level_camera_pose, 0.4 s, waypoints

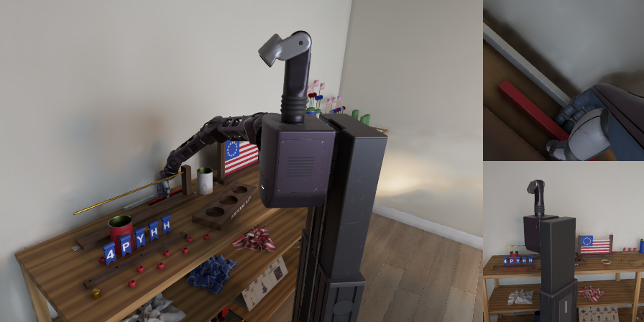R -336 685 1266, 13 98 -17, -79 20 57, 20, tips 13 23 105, 18 55 106, 3 55 105, -10 56 102, -23 58 92. Base. Camera 701, 1 37 93, 100 -3 0
R416671567513598483421520557020t500500500i500500500m500500500r500500500l500500500 B500500500

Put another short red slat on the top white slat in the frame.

R416671567513598483421520557010t500505500i500494500m500495500r500496500l500494500
